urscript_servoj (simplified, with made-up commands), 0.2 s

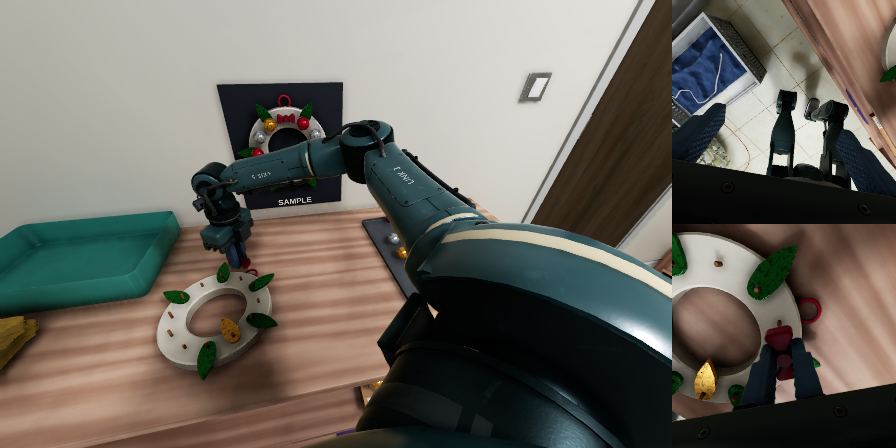R joints 100 39 -112 79 -80 76 15, 546 -248 95, 0 0 -100, 38 -93 0, 16. L joints 140 49 -108 110 -54 98 -121, 362 206 346, 0 0 -100, 0 -100 0, 110. Torso joints 342. Base. Head -50 35. Camera 86 -67 507, 53 -63 -57, -77 -64 0
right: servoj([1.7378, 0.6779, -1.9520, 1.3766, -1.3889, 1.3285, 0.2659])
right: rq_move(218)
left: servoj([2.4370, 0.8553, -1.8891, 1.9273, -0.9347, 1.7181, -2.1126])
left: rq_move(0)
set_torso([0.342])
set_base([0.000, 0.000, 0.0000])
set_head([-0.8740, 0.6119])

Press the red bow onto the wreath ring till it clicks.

right: servoj([1.7230, 0.6450, -1.9455, 1.3336, -1.3851, 1.3274, 0.2399])
right: rq_move(235)
set_base([0.000, 0.000, -0.0001])
